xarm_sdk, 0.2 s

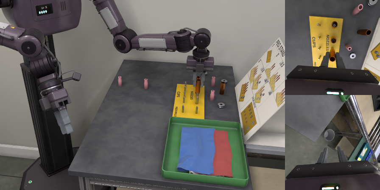R 574 -193 1003, 53 0 -85, 85 0 53, 31. L 516 454 917, 0 0 -100, 75 66 0, 20. Base. Camera 1357 -510 1604, -68 53 -51, 62 79 -1
right.set_servo_cartesian([574.2, -192.9, 1003.0, 147.9, 0.2, 90.0])
right.set_gripper_position(242)
left.set_servo_cartesian([516.0, 454.2, 916.6, 179.8, -0.1, 131.6])
left.set_gripper_position(158)
base.move(0.0, 0.0, 0.0)

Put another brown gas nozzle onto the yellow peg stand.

right.set_servo_cartesian([573.9, -192.8, 1003.1, 147.9, 0.1, 90.0])
left.set_servo_cartesian([516.0, 454.0, 911.8, 179.8, 0.0, 131.6])
left.set_gripper_position(130)
